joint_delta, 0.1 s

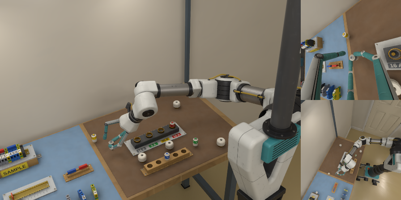R joints 73 7 -74 85 -134 70 37, 618 238 80, 48 38 -79, -62 -49 -61, 28, tips 0 -27 200, 16 8 201, -15 7 201. Torso joints 323. Base. Camera -414 663 1090, 69 -43 -59, -56 -83 -5

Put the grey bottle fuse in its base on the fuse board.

R509580511595520533512485t500500500i493498499m506500499 B500500500
